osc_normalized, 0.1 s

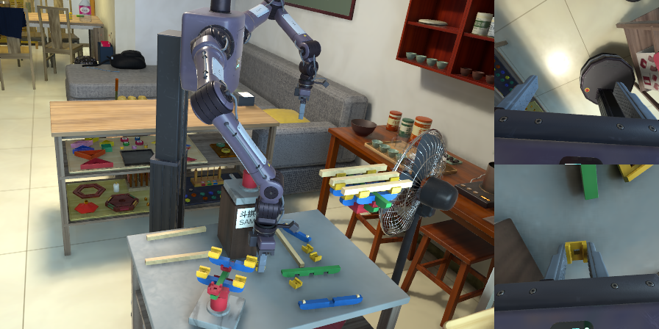R 329 -480 28, 0 -1 -100, 29 -96 1, 27. L 398 331 290, 0 0 -100, 0 -100 0, 110. Base. Camera 357 -1580 854, -8 91 -41, 99 14 10

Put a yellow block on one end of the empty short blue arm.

[0.009, -0.001, 0.076, 0.000, 0.000, 0.000, 1.00, 0.000, 0.000, 0.000, 0.000, 0.000, 0.000, -1.00, 0.000, 0.000, 0.000]
